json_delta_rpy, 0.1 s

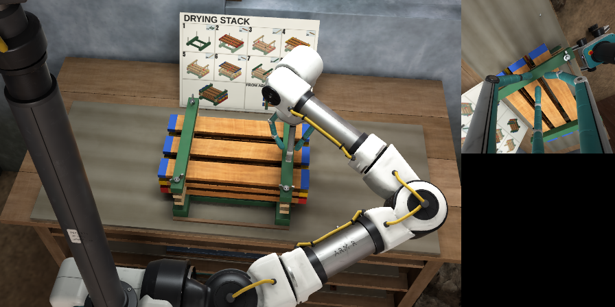R 522 -304 214, 1 0 -100, -47 88 0, 30, tips 0 -21 199, 19 11 200, -19 11 199. Base. Camera -296 -253 1302, 59 7 -81, 10 -99 -1

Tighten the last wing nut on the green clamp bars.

{"arm": {"position": {"x": -16.2, "y": -0.8, "z": -1.3}, "rotation": {"roll": -0.4, "pitch": 0.0, "yaw": 8.2}}}
